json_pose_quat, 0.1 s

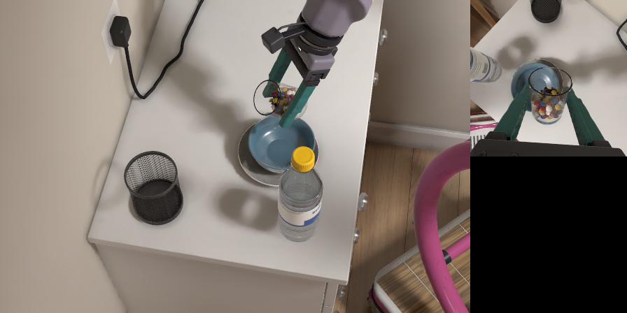R 512 443 971, 6 39 -92, 98 -18 -1, 53. Camera -31 846 1933, 45 -26 -86, -56 -83 -4
{"arm": {"position": [0.512, 0.443, 0.971], "rotation": [0.133, -0.751, -0.628, -0.153], "gripper": 0.053}}

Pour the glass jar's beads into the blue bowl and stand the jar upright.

{"arm": {"position": [0.489, 0.411, 0.962], "rotation": [0.085, -0.761, -0.636, -0.098], "gripper": 0.043}}
